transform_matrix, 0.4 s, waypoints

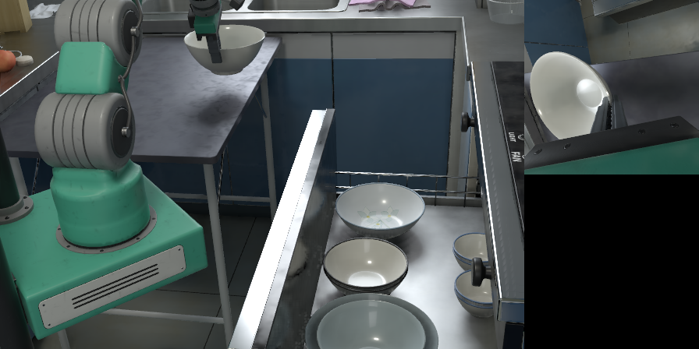R 552 493 435, 24 29 -93, -59 -72 -37, 4. Camera -216 -970 1011, 45 75 -48, 84 -54 -7
matrix: 0.773 -0.589 0.238 0.552 -0.635 -0.717 0.288 0.493 0.001 -0.374 -0.928 0.435; gripper: 0.004

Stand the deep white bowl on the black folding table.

matrix: 0.776 -0.580 0.249 0.519 -0.631 -0.712 0.308 0.568 -0.002 -0.396 -0.918 0.424; gripper: 0.000
